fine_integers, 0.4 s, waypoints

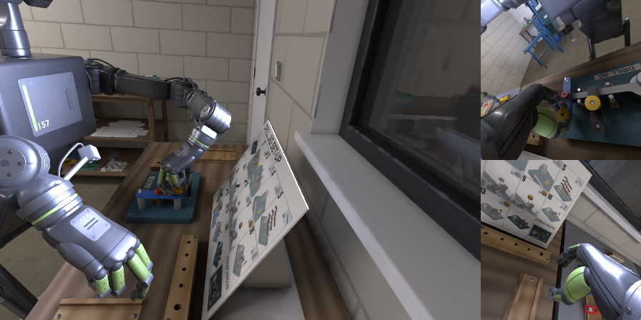R 504 -341 122, -1 0 -100, 100 0 -1, 50, tips 15 14 124, 24 79 125, 6 79 125, -10 41 66, -21 39 59. L 448 -9 86, 0 0 -100, 76 65 0, 22, tips 17 -28 124, 24 -66 125, 6 -65 125, -11 -43 56, -22 -42 51. Base. Camera 730 -585 478, -17 89 -43, 98 21 6
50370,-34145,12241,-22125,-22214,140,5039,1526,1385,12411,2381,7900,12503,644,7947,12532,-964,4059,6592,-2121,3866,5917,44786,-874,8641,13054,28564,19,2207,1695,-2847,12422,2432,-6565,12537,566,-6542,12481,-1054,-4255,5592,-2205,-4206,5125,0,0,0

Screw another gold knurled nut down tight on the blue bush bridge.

50374,-34175,12272,-22121,-22224,126,5040,1528,1338,12427,2378,7906,12500,640,7978,12527,-968,4040,6535,-2069,3883,5852,44682,-967,8622,16298,26898,167,687,1478,-4426,11905,2228,-5848,12334,563,-6143,12283,-1075,-4281,5555,-2134,-4118,5204,-8,-14,1
